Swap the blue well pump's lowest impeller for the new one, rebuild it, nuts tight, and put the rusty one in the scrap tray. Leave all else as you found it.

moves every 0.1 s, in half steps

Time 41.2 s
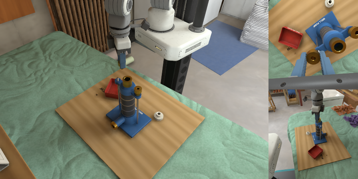C545 R490618403500600500519500402027e519504471

R550524558500590500500
R548544554500596500500
R538562545500598498500
R529572532500598498500
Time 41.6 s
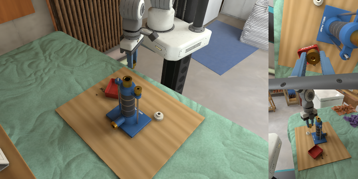C545 R499629413500600499450499413027e522502474

R519582522502598500500
R512588515502600500500
R509590509500602500500
R507590507500602500500
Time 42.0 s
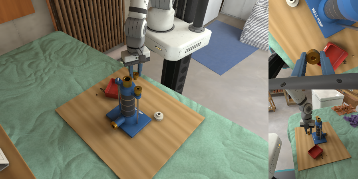C545 R502648416500600500404500471027e519508463

R505590505500600500500
R503590504500594500500
R500588502500568500500
R500582500498540500500
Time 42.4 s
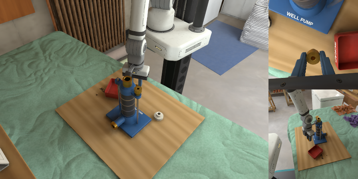C545 R502668417500600500404500530027e513520448

R500566500
R500544500500504500500
R500520500
hold
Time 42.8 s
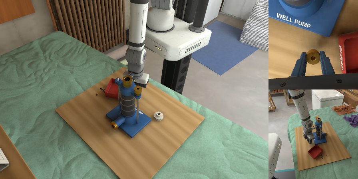C545 R502677417500600500406500534027e511528441

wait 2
R500500500
R500506500
R500514500
R500518500
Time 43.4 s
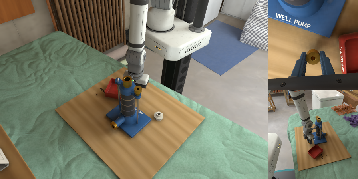C545 R502678417500600500406500534027e510529440

R500516500
R500510500
R500504502
hold
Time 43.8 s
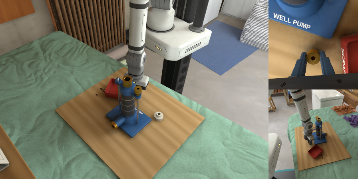C545 R502680417500600500406500534027e510531438

hold
R500502502500500500515
R500500502
hold
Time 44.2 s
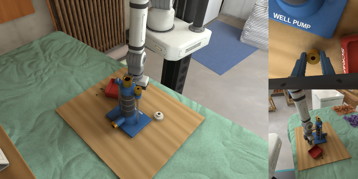C545 R502680417500600500406500534032e510531438

R500496500
R502480500
R502458500500502500500
R500434500500516500500
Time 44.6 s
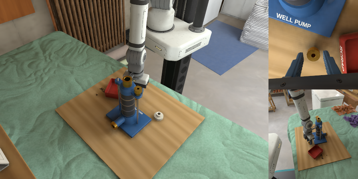C545 R502676417500600500406500534042e511527441

R500414500500534500500
R500402498500562500500
R502398498502586500500
R501396494502598500500
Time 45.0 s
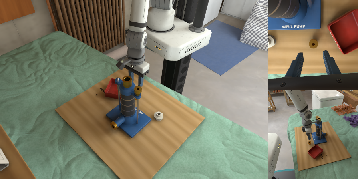C545 R502656416500600500430500571042e516513456

R500396488500600500500
R501398480500600500500
R500400474500600500500
R501410460500598500500
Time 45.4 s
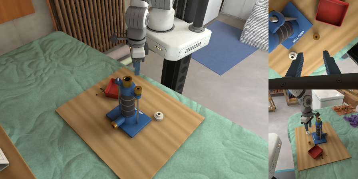C545 R502633412500600500497500600042e523503471

R503422445500596500500
R504436425502598500500
R504448411500600500500
R503464405500600500500
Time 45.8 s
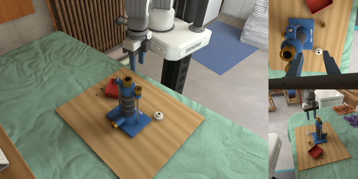C545 R503618397500600500565500576042e524504469

R503480405500594500500
R503504417500568500500
R503524435498538500500
R501542464498516500500
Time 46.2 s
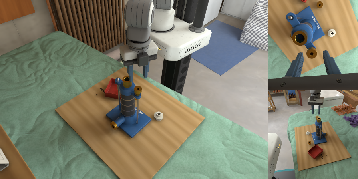C545 R504618379500600501594500534042e523511457

R500554484
R499554496
R500544500
R500522502
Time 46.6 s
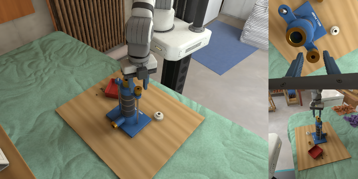C545 R504629377500600500595500532042e522515451

R500506500
hold
hold
R500500502500500500460
R500500502500500500460
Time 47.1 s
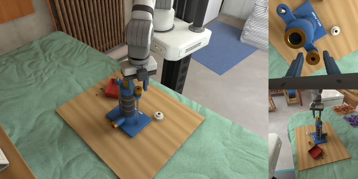C545 R504630377500600500595500532042e522516451

R500498500500500500460
R500498500500500500461
R500500500
hold
R502500502500498500500
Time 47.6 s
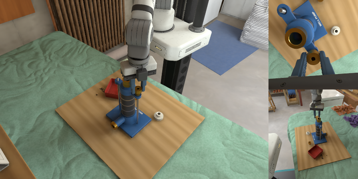C545 R504630377500600500595500532027e522516451

R502500500500492500500
R502500500500468500500
R502500500500430498500
R502500500500404498500
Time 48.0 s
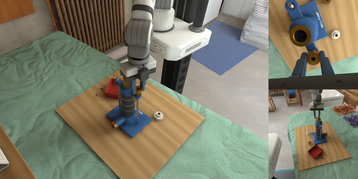C545 R504630377500600500583500556026e522516451

R502500500500396498500
R502500502500396498500
R502500502500396500500
R504500501500396500500
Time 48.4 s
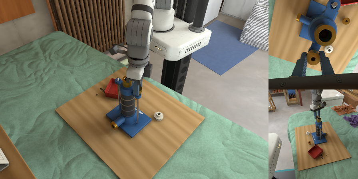C545 R503630377500600500520500598026e522515451

R504500501500396500500
R504500501500396500500
R503500504500396500500
R503500504500396500500
